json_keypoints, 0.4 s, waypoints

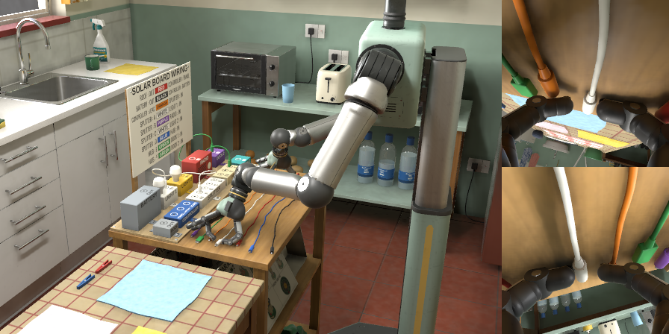R 457 -322 6, 13 -51 -85, 97 -10 21, 19, tips 0 -19 128, 23 102 129, 0 18 131, -23 103 129. L 519 262 6, 25 52 -81, -97 16 -20, 19, tips 0 19 128, 23 -102 129, 0 -18 131, -23 -103 129. Base. Camera -29 1867 947, 25 -89 -37, -96 -27 1
{"right": {"points": [442.0, -261.1, 107.9, 438.3, -320.3, 1.8, 476.2, -324.3, 9.8], "thumb": [0.0, -18.5, 128.1], "index": [23.0, 102.2, 129.4], "middle": [0.0, 18.2, 130.8], "ring": [-23.0, 102.6, 129.2]}, "left": {"points": [488.6, 198.8, 103.4, 499.9, 264.9, 2.0, 538.0, 258.6, 9.8], "thumb": [0.0, 18.9, 127.8], "index": [23.0, -102.4, 129.5], "middle": [0.0, -18.2, 130.7], "ring": [-23.0, -102.6, 129.3]}, "base": [0.0, 0.0, 0.000]}

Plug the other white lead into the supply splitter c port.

{"right": {"points": [441.9, -261.4, 101.9, 437.3, -320.4, -4.5, 477.1, -324.6, 3.9], "thumb": [0.0, -19.6, 129.4], "index": [23.0, 102.5, 129.2], "middle": [0.0, 18.3, 130.8], "ring": [-23.0, 102.5, 129.4]}, "left": {"points": [488.4, 198.8, 98.5, 499.4, 264.6, -3.3, 538.4, 258.1, 4.7], "thumb": [0.0, 20.2, 129.7], "index": [23.0, -102.6, 129.3], "middle": [0.0, -18.3, 130.6], "ring": [-23.0, -102.9, 128.9]}, "base": [-0.1, 0.1, 0.000]}
